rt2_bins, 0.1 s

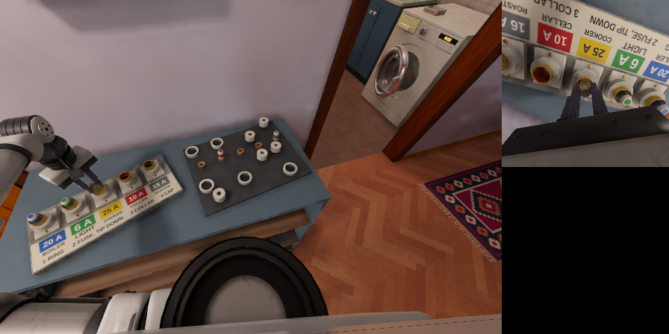R 597 462 888, -1 0 -100, -89 45 0, 20. Base. Camera 244 -5 1419, 60 -4 -80, -6 -100 0

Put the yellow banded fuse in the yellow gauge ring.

0 128 128 126 128 128 128 227 128 128 128
